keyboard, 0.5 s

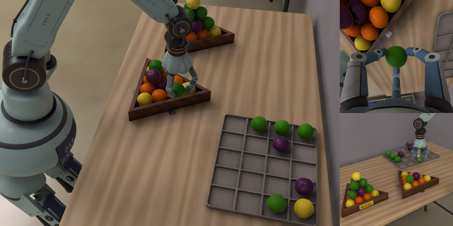R 24 970 1106, 1 100 0, 56 -1 -83, 48, tips 0 -32 146, 28 16 146, -27 16 146. Base. Camera 1113, 0 70 71, 100 0 0

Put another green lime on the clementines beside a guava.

> a81 r3 w68 q5 x15
